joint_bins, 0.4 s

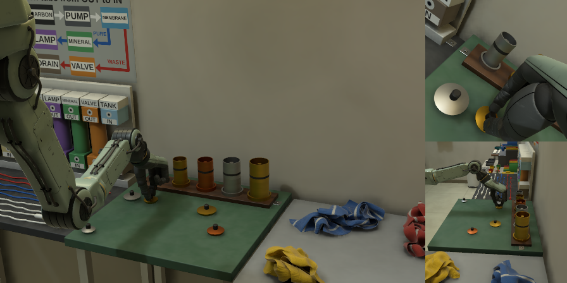R joints -22 18 86 -6 -65 9, 670 236 31, 4 1 -100, 97 24 4, 2, tips 19 39 149, 21 69 151, 8 52 89, -13 48 80. Torso joints 672. Base. Camera -595 -1107 895, 71 61 -36, 64 -77 -4

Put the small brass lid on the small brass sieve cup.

128 131 141 129 113 126 0 129 136 126 129 122 126 128 128 123 128 128 123 128 128 128 128
